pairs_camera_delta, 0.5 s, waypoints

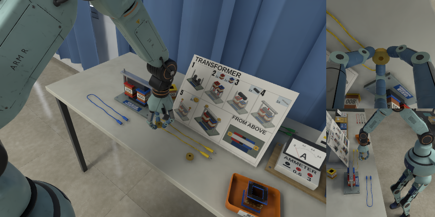R -16 61 792, -5 77 64, -95 -23 20, 23, tips 0 -19 146, 17 11 146, -17 10 146. Base. Camera 1423, 5 -77 -63

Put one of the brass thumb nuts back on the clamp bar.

position x=-57 y=-125 z=+23 rotation rx=+2.2 ry=-34.7 rz=-28.5 grip=-15 thumb thumb_x=+0 thumb_y=+14 thumb_z=-7 index index_x=-19 index_y=-12 index_z=-11 middle middle_x=+18 middle_y=-10 middle_z=-10 | base forward=+0 left=+0 turn_left=+0.0
